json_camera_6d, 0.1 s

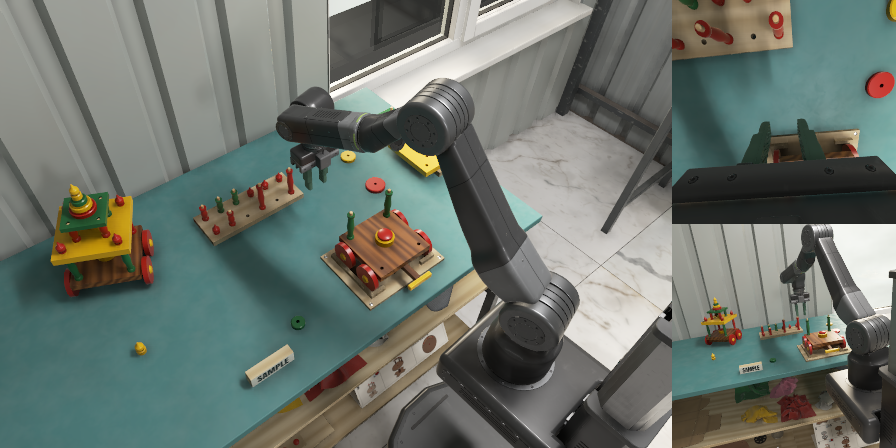R -51 -108 1371, 0 65 76, 79 -46 40, 33. Base. Camera 1131, 0 -65 -76
{"arm": {"position": [-0.051, -0.108, 1.371], "rotation": [-0.609, -0.600, 0.518, 0.793, -0.461, 0.398], "gripper": 0.033}, "base": [0.000, 0.000, 0.000]}

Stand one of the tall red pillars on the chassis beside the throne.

{"arm": {"position": [-0.084, -0.137, 1.404], "rotation": [-0.609, -0.604, 0.515, 0.793, -0.460, 0.398], "gripper": 0.033}, "base": [0.000, 0.000, 0.000]}
